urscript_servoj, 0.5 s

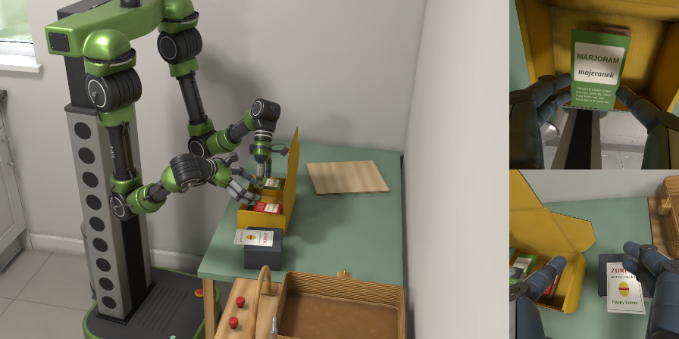R joints 22 -4 138 74 -103 70, 492 -186 1017, 77 34 -54, 34 -94 -10, 70, tips 0 -44 145, 12 43 147, -12 43 147. L joints -19 10 124 36 -109 135, 452 33 919, 2 1 -100, 13 -99 -1, 52, tips 0 35 145, 12 -34 147, -12 -35 146. Torso joints 555. Base. Camera 954 -1569 1905, -27 83 -49, 95 32 1
servoj([0.3837, -0.0721, 2.4161, 1.2912, -1.8000, 1.2181]) # right
rq_move(114) # right
set_thumb([0.000, -0.044, 0.145]) # right
set_index([0.012, 0.043, 0.147]) # right
set_middle([-0.012, 0.043, 0.147]) # right
servoj([-0.3261, 0.1740, 2.1623, 0.6345, -1.8987, 2.3632]) # left
rq_move(149) # left
set_thumb([0.000, 0.035, 0.145]) # left
set_index([0.012, -0.034, 0.147]) # left
set_middle([-0.012, -0.035, 0.146]) # left
set_torso([0.555])
set_base([0.000, 0.000, 0.0000])

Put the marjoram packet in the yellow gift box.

servoj([0.3840, -0.0725, 2.4163, 1.2918, -1.8003, 1.2169]) # right
rq_move(115) # right
servoj([-0.3625, 0.2104, 2.1089, 0.6341, -1.8785, 2.3922]) # left
rq_move(180) # left
set_thumb([0.000, 0.022, 0.143]) # left
set_index([0.012, -0.023, 0.145]) # left
set_middle([-0.012, -0.025, 0.145]) # left
